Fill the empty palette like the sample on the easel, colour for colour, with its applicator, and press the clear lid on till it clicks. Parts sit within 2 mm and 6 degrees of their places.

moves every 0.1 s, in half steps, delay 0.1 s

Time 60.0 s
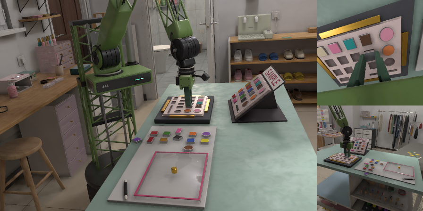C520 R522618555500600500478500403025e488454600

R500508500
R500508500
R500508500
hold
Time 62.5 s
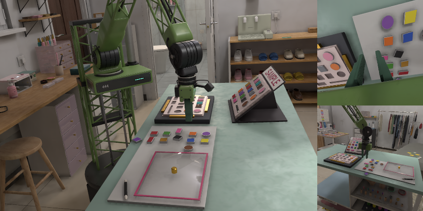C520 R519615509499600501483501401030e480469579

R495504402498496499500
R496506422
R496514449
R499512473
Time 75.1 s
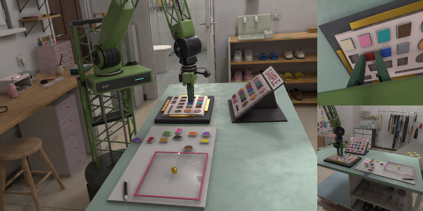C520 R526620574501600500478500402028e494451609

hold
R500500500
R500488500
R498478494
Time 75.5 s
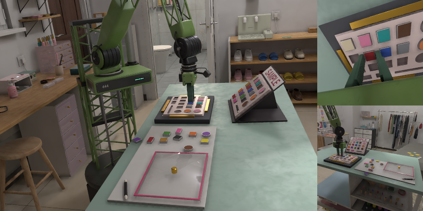C520 R526619574500600500478500402030e494451610

R489478468500498500500
R478486438
R470492415500498500500
R465496408
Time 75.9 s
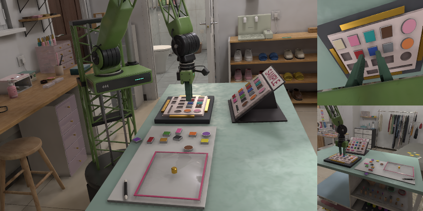C520 R523615565500600500479501402030e489450608

R464500402500498500500
R464500402
R464500402498498501500
R464500402498496501500
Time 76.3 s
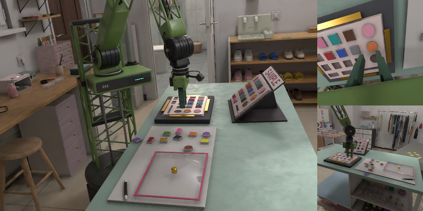C520 R515615543501600501480501402030e482454597

R464500402
R466500402498498501500
R466500402498498501500
R464502402500498500500
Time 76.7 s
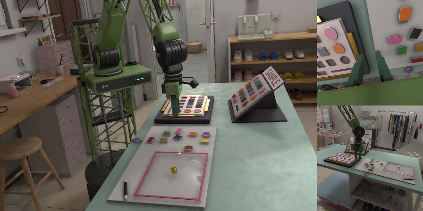C520 R507615522500600500483500402030e475459586

R464502404500498500500
R464500404498496501500
R467502407
R471506419
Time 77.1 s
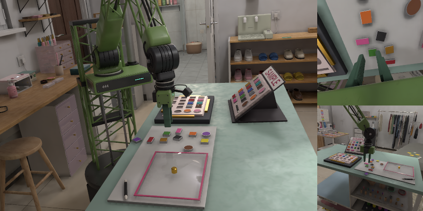C520 R499615501500600500485500401030e468467575

R479512441
R486512465498498501500
R494508485
R499502496
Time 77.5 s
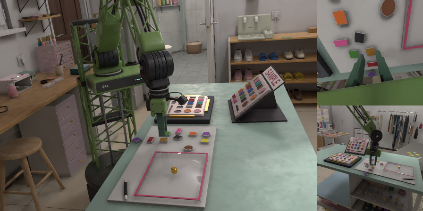C520 R495617489500600500486500401030e465474568

hold
hold
R500516500500502500505
R500532500499504498500
R502534499
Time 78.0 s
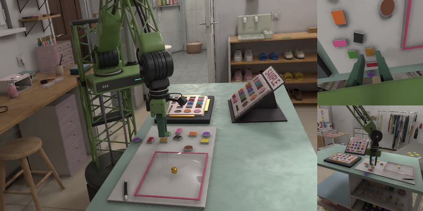C520 R495618489500600500485500401031e465475567

R501522502
R500510500
R500504500
hold
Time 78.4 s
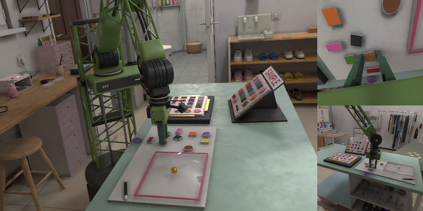C520 R495624489500600500484500401035e466478565

hold
R500500500500500500465
hold
hold
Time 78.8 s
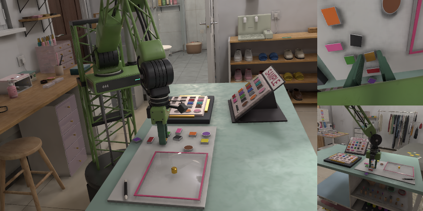C520 R495624489501600500484500401033e466478565

hold
hold
hold
R500496500
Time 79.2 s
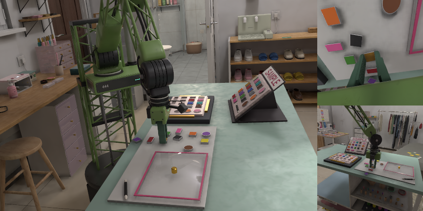C520 R495624489501600500484500401025e466478565

R499484498
R501472504
R510462526
R519460553502502501500
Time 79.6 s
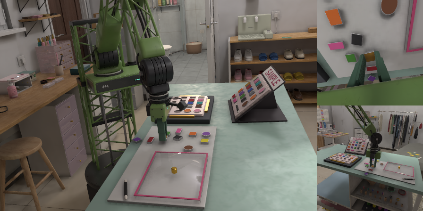C520 R495621490501600499484500401025e465476566

R528470577
R532486591500502500500
R534496598500502500500
R534498598
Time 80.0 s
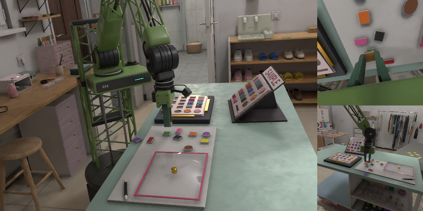C520 R501615505500600500483500401025e469466576

R536500596502502499500
R534498598
R534498598
R534500598500502500500
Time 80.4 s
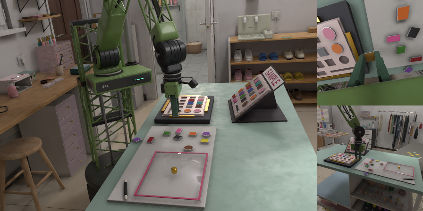C520 R508614527500600500481500402025e475458587

R534500598
R534498598502502499500
R536498596
R536500596502502501500
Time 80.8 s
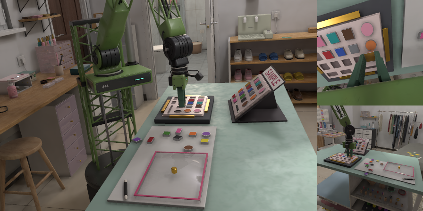C520 R516614548500600500480500402025e482452599

R534500598
R534500598500502500500
R533500593
R530504583
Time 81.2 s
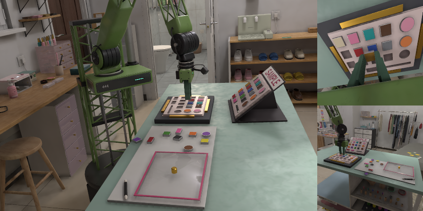C520 R524614570500600500479500402025e489448610

R521510559502502499500
R512512534
R504510515
hold
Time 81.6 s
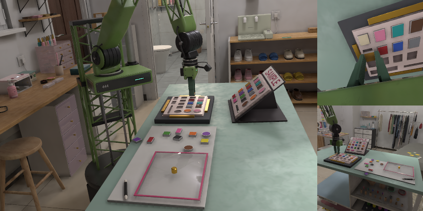C520 R529616583500600500478500403025e495447617

R500500500
hold
hold
R500506500
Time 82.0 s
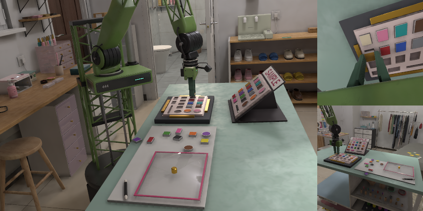C520 R529616584500600500478500403025e496447617

R502514499498498501500
R502516499
R500510500
R498506499
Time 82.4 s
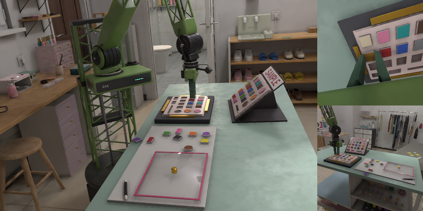C520 R529619584500600500478500402025e497449616

R500508500
hold
hold
hold
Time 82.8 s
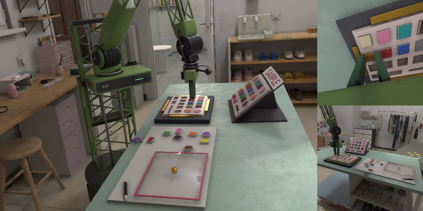C520 R529620584500600500478500402025e498450615

R500502500500500500510
R500502500500500500505
hold
hold
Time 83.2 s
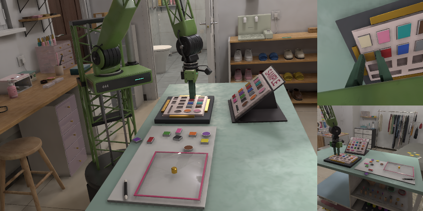C520 R529620584500600500478500402030e497450615

R500500500
R500490500
R500478494
R496476464
R491484432
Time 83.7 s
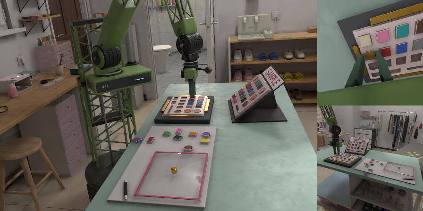C520 R529617583500600499478500402030e496448616

R489494410
R488496401
R487500398
R487500398
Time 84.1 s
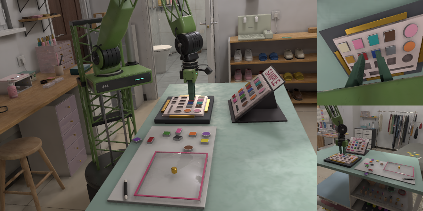C520 R527615565500600500478500402030e491450608

R487500398
R487500398
R487500398
R487500396
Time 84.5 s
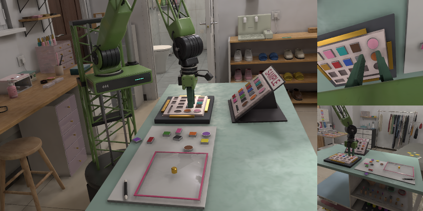C520 R524615543500600500478500402030e486456596

R487500396
R487500398
R487500398
R487500398
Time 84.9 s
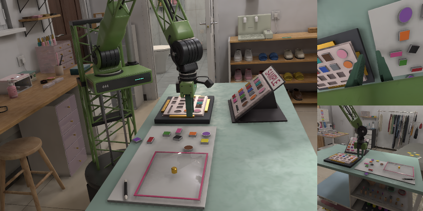C520 R521615520500600500478500402030e482464585

R489500397
R487502398
R487502398
R487502398
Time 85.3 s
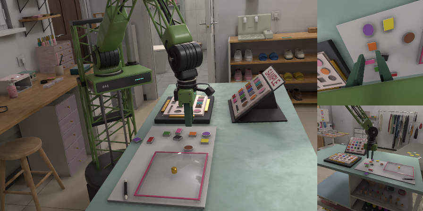C520 R518615497500600500478500402030e479474573

R489504403
R490506415
R493510440
R496514466
